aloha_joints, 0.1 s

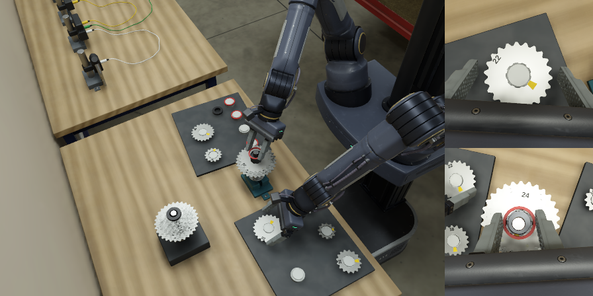R joints -33 34 -7 104 144 -30 36, 507 -13 177, 42 14 -90, 30 -95 -1, 40. L joints 2 44 -2 109 5 -5 142, 559 160 45, 53 -23 -81, -40 -92 0, 101. Torso joints 535. Base. Camera 844 631 1123, -21 -58 -78, -90 44 -8
[0.030, 0.764, -0.038, 1.896, 0.095, -0.086, 2.484, 0.92, -0.580, 0.590, -0.120, 1.815, 2.509, -0.517, 0.630, 0.36, 0.535, 0.000, 0.000, 0.000]

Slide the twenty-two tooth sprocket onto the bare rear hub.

[0.039, 0.777, -0.032, 1.895, 0.094, -0.098, 2.480, 0.92, -0.580, 0.596, -0.123, 1.817, 2.505, -0.509, 0.635, 0.28, 0.535, 0.000, 0.000, 0.000]
